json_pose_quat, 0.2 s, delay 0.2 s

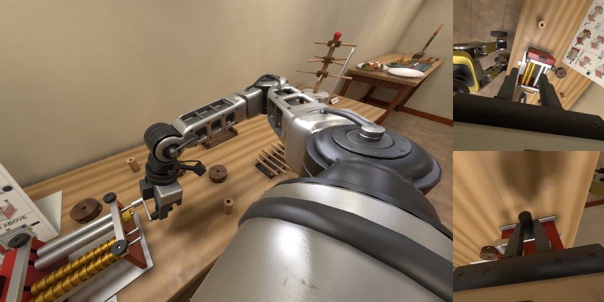R 342 -112 942, 8 30 -95, -96 27 0, 19. L 359 215 1267, 0 0 -100, 98 -17 0, 37. Base. Head -52 42. Camera 91 -66 1324, 45 -59 -67, -79 -61 0
{"right": {"position": [0.342, -0.112, 0.942], "rotation": [0.125, -0.598, 0.786, 0.094], "gripper": 0.019}, "left": {"position": [0.359, 0.215, 1.267], "rotation": [0.000, 0.766, 0.643, 0.001], "gripper": 0.037}, "base": [0.000, 0.000, 0.000], "head": [-0.915, 0.735]}

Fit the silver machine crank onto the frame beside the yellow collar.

{"right": {"position": [0.345, -0.103, 0.942], "gripper": 0.000}, "head": [-0.913, 0.735]}
